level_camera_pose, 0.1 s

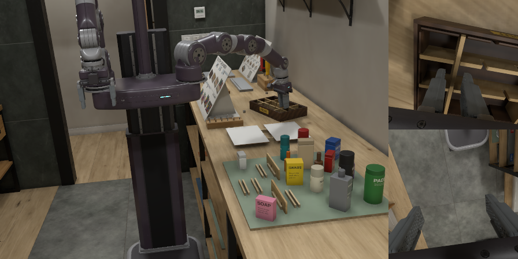R -362 388 1395, 0 100 0, 99 0 11, 94. L 422 643 2046, 11 99 6, -44 0 90, 26. Base. Camera 705, -2 34 94, 100 7 0
R410597599500600500599500511094 L605661762511599506456500590026 B500500500

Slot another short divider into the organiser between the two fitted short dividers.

L604653756510599505456500590026
